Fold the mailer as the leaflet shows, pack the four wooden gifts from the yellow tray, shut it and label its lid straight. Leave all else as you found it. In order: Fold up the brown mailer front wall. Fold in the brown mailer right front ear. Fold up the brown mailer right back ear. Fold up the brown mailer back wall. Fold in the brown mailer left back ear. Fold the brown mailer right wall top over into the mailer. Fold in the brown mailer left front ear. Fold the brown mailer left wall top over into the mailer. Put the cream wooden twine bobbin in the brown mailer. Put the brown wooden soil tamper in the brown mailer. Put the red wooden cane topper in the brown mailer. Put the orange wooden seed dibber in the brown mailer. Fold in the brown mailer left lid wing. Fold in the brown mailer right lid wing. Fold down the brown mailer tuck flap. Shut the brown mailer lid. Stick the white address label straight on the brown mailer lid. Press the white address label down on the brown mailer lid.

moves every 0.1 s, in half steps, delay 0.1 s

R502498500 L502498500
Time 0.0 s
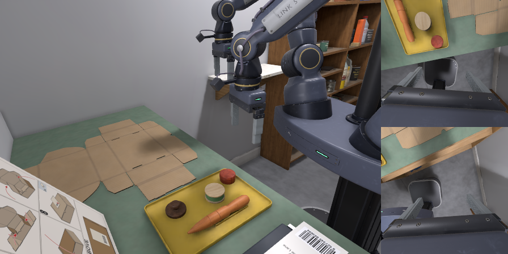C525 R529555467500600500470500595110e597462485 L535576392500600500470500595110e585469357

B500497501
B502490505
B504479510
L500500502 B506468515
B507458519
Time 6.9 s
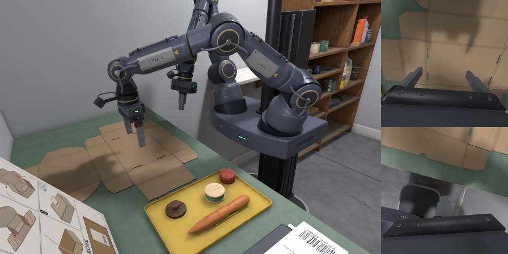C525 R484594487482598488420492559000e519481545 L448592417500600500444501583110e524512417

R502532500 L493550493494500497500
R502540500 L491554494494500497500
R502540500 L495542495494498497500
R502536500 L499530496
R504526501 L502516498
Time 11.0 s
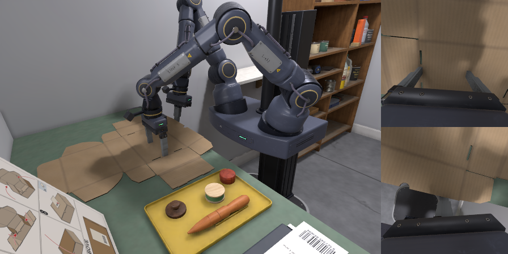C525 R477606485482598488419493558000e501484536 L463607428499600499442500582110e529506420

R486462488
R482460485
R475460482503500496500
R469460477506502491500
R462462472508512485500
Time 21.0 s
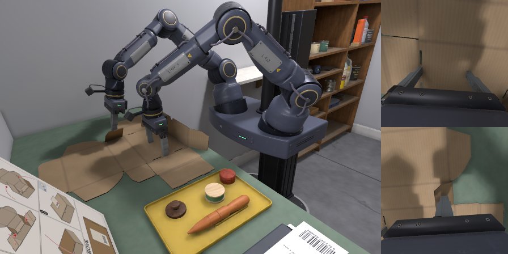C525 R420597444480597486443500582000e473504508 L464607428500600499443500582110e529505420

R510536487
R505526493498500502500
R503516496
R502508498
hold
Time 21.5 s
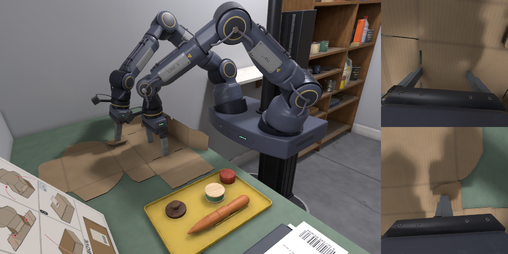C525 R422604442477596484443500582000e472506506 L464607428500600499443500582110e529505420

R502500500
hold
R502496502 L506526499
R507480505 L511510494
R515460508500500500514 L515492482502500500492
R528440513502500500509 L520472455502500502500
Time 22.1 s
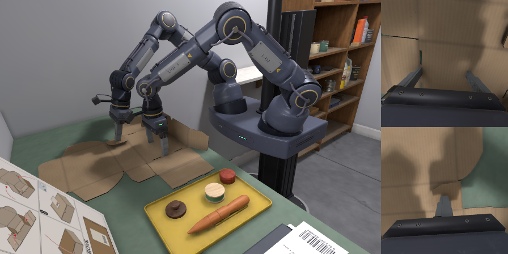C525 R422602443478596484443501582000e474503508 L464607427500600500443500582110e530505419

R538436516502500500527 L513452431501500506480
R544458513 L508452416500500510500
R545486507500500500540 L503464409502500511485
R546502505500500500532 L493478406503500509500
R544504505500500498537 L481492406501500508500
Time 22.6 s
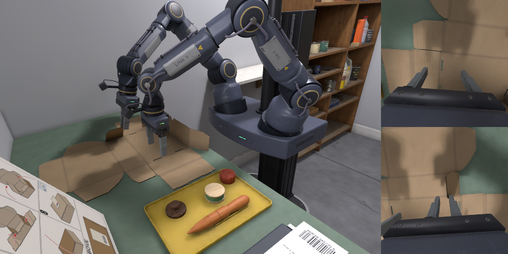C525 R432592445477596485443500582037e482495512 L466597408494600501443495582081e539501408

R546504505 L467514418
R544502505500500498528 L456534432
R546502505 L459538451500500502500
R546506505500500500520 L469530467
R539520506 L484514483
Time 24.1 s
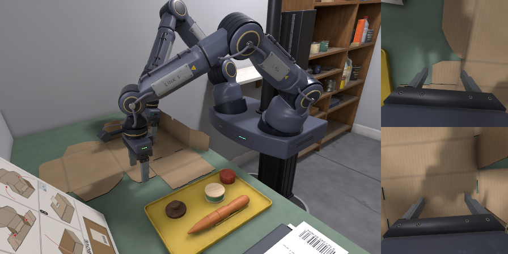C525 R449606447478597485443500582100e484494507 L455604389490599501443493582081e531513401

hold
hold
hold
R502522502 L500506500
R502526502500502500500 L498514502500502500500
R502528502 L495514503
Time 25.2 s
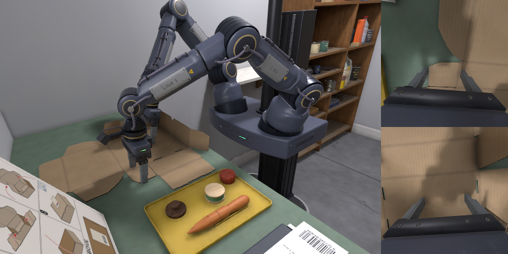C525 R449606447478596485443500582100e484495507 L454607390490600501444494582082e529515402

L497496508
L497490508
L494482509
L494474513
L489466518502502502500
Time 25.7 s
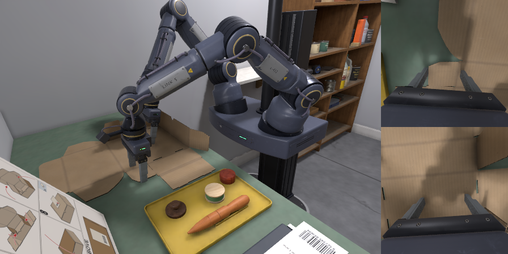C525 R449606447478596485443500582100e484495507 L454605390491600501443494582081e529514402

L486462522501502504500
L483460528499500506500e509484508
L481462531497500508500
L475470539495500507500
L473478542495500507469
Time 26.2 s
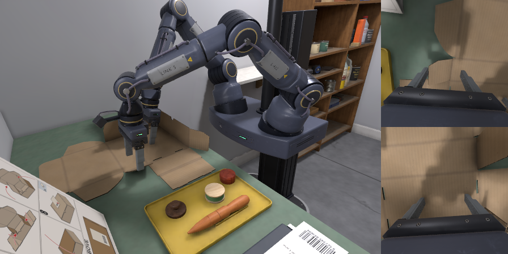C525 R449606447478596485443500582100e483495507 L451595394489599497444496583081e530510406

L475494541495500507500
L481512531495500507460
L492526515499502506460
R502528500 L499540504504502503460
L502548502508502501460
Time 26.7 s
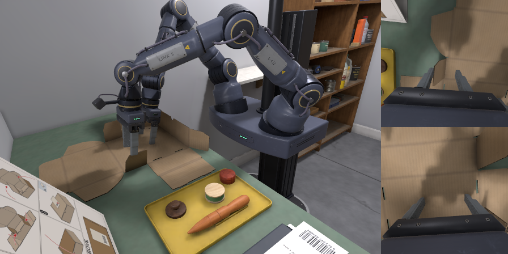C525 R449606447477596484443500582100e483495507 L449589397486598487443503582039e530508411

L496528497506500503471
hold
hold
hold
hold
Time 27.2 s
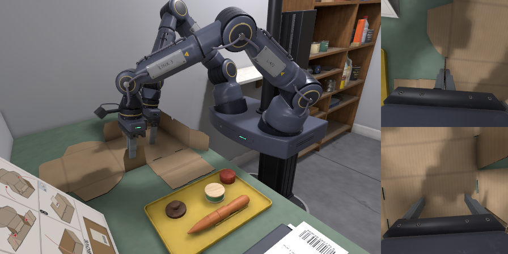C525 R449606447478596485443500582100e484495507 L449596398486599490444500583003e529509410

hold
L504494499495500505500
L506492501490500511500
L508490501488500514500
L510490502488500512500
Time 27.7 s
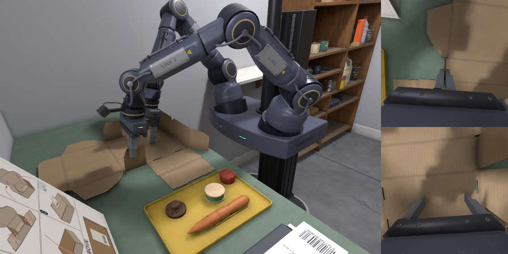C525 R449606447478596485443500582100e484495507 L449595398480597487444499583003e533505411

L512490504490500513500
L513488506490500513500
L522488512490500511500
L532486517493500507500
L540486527
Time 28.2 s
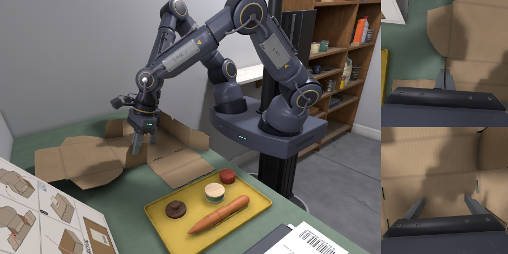C525 R449606447479596485443500582100e484495507 L452593400467592479444499583003e539497416

L547490534
L551496537
L550504539
L549514536
L549522536501502494500
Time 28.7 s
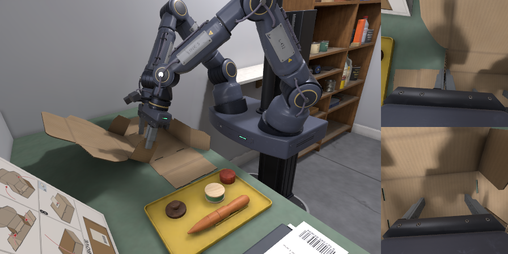C525 R449606447479597485443500582100e483495507 L462592406465591477443499582003e545491421

L547530534
R498524502500504500491 L544536531
R499504504e496504501 L538540528
R501478504500504500475 L533540524
R505438507 L524530516
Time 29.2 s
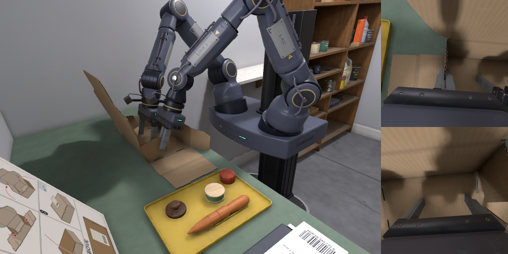C525 R449606447479597485443500582092e484494508 L471599412465591477444500583003e546489428

R507404507500502500471
R500398522502500498500 L509510506
R488410539503500494480
R468436562506500491500
R452468581508500489486
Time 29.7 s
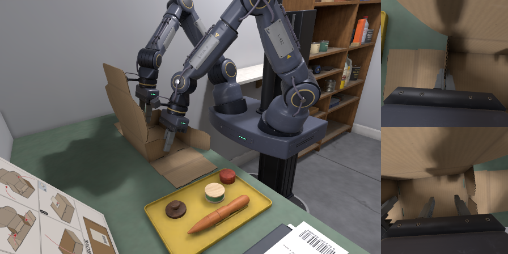C525 R448584453481597487444500583041e492488522 L473601414466591477444500583003e546490428

R445490590510500487500
R442494592510500487487
R440494594510500487500
R442496592508500487492
R442506594508500487500
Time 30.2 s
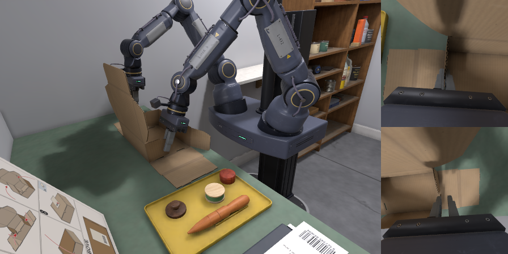C525 R433581477492600495444500583008e489490530 L473601414466591477444500583002e546489428

R445520588508500489495
R450544581507502493500
R456564570505502495500
R464578559
R468582549e456540511
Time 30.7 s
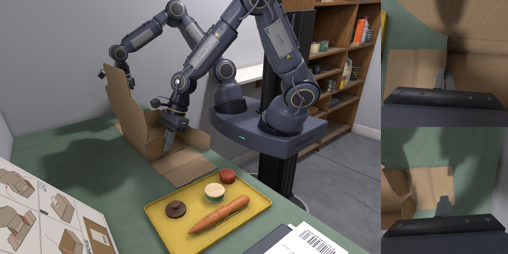C525 R420591498501600500444501583000e480497532 L473601414466591477444500583002e546489428

R478570537
R484552526
R492526513
hold
hold
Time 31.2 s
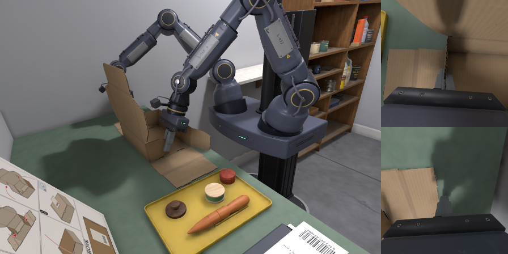C525 R415605505500600500444500583000e474503533 L473601414466591477444500583002e546489428

hold
hold
R501506496500496500500 L504508501506500499500
R501514492500494500500 L504506501508500501500
R506514491 L504506501508500501500
R508506489 L504506501
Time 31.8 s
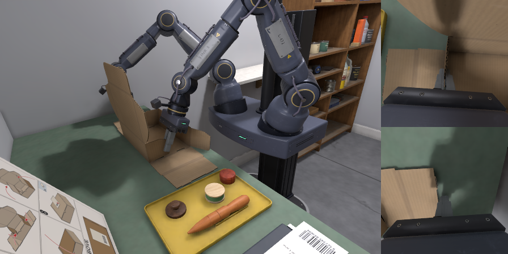C525 R415607504500600500442500581000e473504533 L473601414465591480444497583003e547489426

R510500489
R510500489
R508498491
R508496489
R508490489498498500500
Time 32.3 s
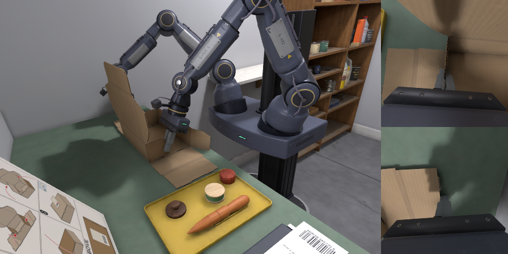C525 R416607503500600500442500582000e473503532 L473601413465591479444497582003e547489426

R508480491494498497500
R510464487489500494500
R513450484485500492500
R516438478481500491500 L501506504502502498500
R519432473477500490516 L501506506501502496500
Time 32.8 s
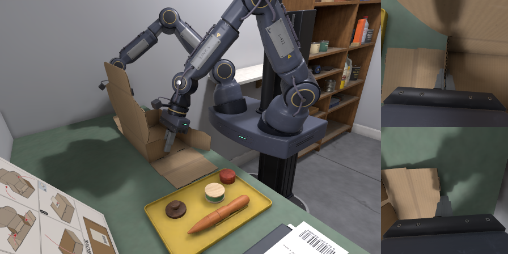C525 R418596500506599489442512581000e477501535 L473601413466591479443498582003e547489426

R524430465477500492500 L501506506499502496500
R526434464479500493534 L501506506499502496500
R523444469483502495500
R520452475484502499540
R525458470489502502537
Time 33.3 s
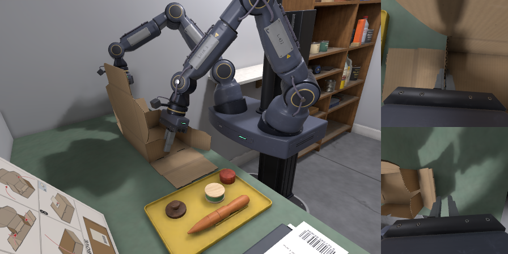C525 R423583493509596474444526579030e483496539 L473601413467591477443500582003e546489428

R528460464493502503540
R531466460498500502500
R531474458500500500524
R533486459498500498500
R531496458496500497500
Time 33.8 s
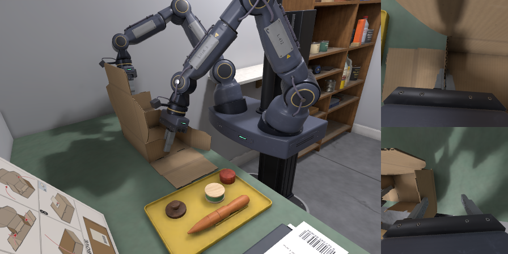C525 R430575483508595471444528578083e488492538 L473601413467591477443500582003e546490428

R533510459495498495500
R531520456495498493500
R531534458492498487500
R526542462487498482500
R523548469483496477500
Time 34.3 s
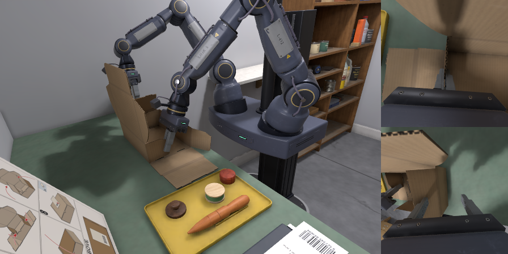C525 R438582471520591463447541574083e484494536 L473601413467591477443500582003e546490428

R519544473481496477481
R519526473486496484500
R522506467493498493479
R526496462500500500500
R528496462505502505500
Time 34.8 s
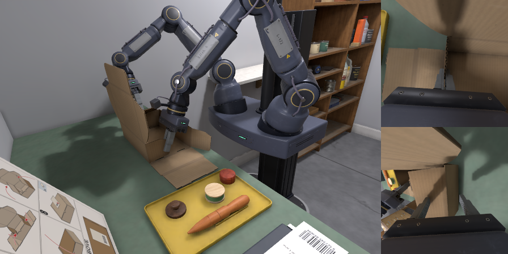C525 R443587464530585457450553569062e478499535 L473601414467591477443500582003e546490428

R520498477
hold
hold
hold
R506506491511500510500
R508516489523500518500e508490473
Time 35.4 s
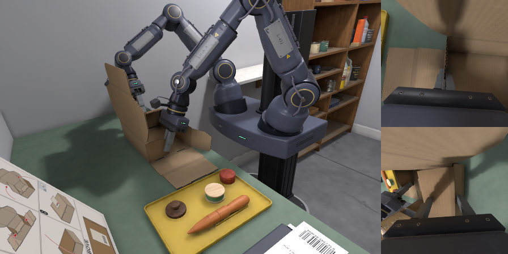C525 R445587462525589461449546572063e479497532 L473601413467592477443500582003e546490428

R508522489531500521497
R507524493531500521500
R505524495529500523493
R505528497524500524488
R505532497518500525500
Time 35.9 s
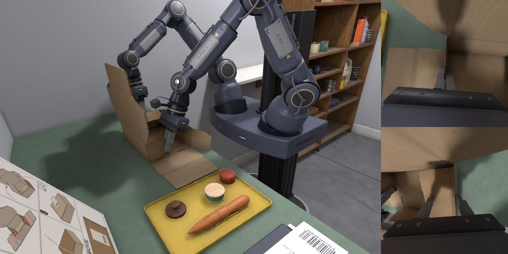C525 R444591462507599485444516581055e483493522 L473601413467592477443500582003e546490428

R504538499512500524492 L501506504
R502548500507500521500
R500558502501500516486
R497572506500498512500
R498502498500500498500 L498502498500500500500
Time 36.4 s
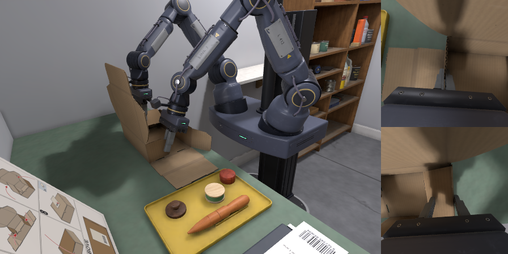C525 R444594463489599491443501582037e485492519 L473601413467591477443500582003e545490428

R499456492499500496509
hold
hold
hold
R500498500500500502500
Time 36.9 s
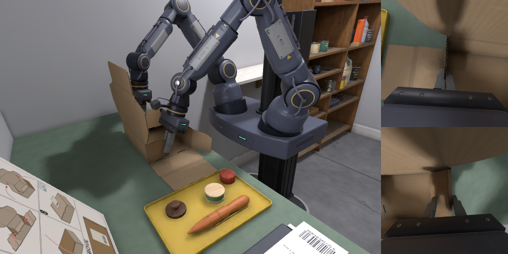C525 R443592462491599491443503582047e487491521 L473601413467592477443500582003e546490427

hold
R502500500500500500492 L500502502
R502502500 L500506502
R500506502 L502508500
R497506506
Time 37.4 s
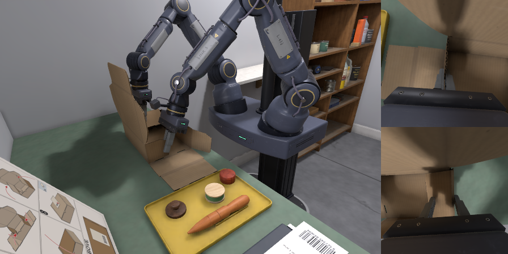C525 R443592462491599491443503582047e487491521 L473601413467591476443500582002e545490428

R496504510
R496500510500500500497
R499496508498502498506
R502490502495504491500
R509488497489504482520
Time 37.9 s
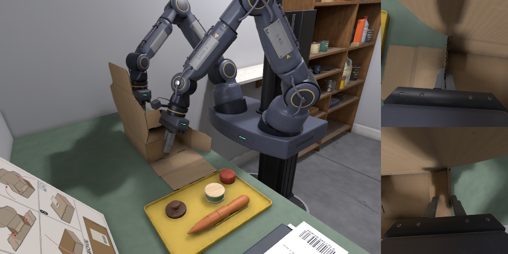C525 R442593464492599490444504583036e486491522 L473601413466591476443500582002e545490429

R513488494483502477500
R518488487480498474527
R523486481478498474500
R521490483481498479500
R512494490
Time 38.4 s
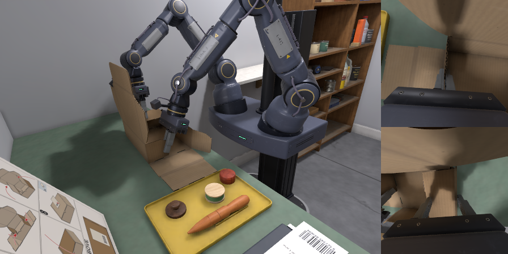C525 R446589461514595473448530580064e483494528 L473602413466591476443500582002e545490429

R505498495496500497500
hold
L502506502
R505504497506500503496
R505512497516502511500
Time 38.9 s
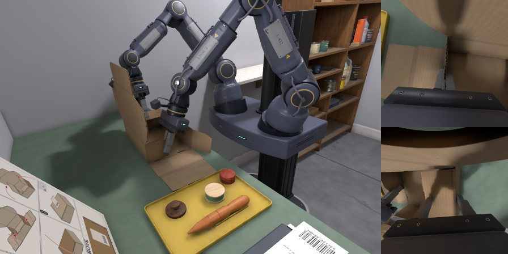C525 R446589461514595473448530580064e483494528 L473602413466591476443501582003e545490429

R505518497524502516491
R504522499527502521500
R502522502521502522485
R502524500515500523500
R502528500507500521495
